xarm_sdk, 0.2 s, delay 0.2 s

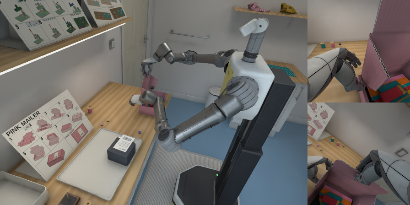R 644 -177 273, 3 0 -100, 100 0 3, 0, tips 17 43 134, 24 56 134, 8 56 135, -12 57 131. L 654 -77 92, -1 -60 -80, -100 0 1, 57, tips 13 -14 133, 25 -87 136, 7 -87 135, -11 -88 131. Base. Camera 293 1006 851, 19 -81 -55, -96 -27 7
right.set_servo_cartesian([643.6, -177.4, 272.5, 178.4, -0.3, 90.1])
right.set_gripper_position(0)
right.move_thumb(17.3, 42.8, 134.1)
right.move_index(24.2, 56.2, 134.4)
right.move_middle(7.6, 56.4, 135.5)
right.move_ring(-11.7, 56.9, 130.9)
left.set_servo_cartesian([654.4, -77.3, 92.1, 179.2, -37.1, -89.4])
left.set_gripper_position(464)
left.move_thumb(12.7, -14.1, 133.1)
left.move_index(24.9, -86.6, 135.6)
left.move_middle(6.7, -87.2, 135.5)
left.move_ring(-11.3, -87.9, 131.3)
base.move(0.0, 0.0, 0.0)

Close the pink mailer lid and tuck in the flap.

right.set_servo_cartesian([637.3, -177.4, 270.1, 169.1, -0.2, 89.9])
right.move_thumb(19.3, 70.8, 121.6)
right.move_index(21.8, 43.2, 128.6)
right.move_middle(6.2, 45.5, 129.6)
right.move_ring(-11.5, 53.1, 129.2)
left.set_servo_cartesian([654.6, -77.3, 85.7, 180.0, -36.8, -89.8])
left.set_gripper_position(460)
left.move_thumb(12.7, -15.2, 134.2)
left.move_index(24.9, -86.8, 135.6)
left.move_middle(6.7, -86.9, 136.0)
left.move_ring(-11.3, -87.8, 131.1)
base.move(0.1, 0.1, 0.0)
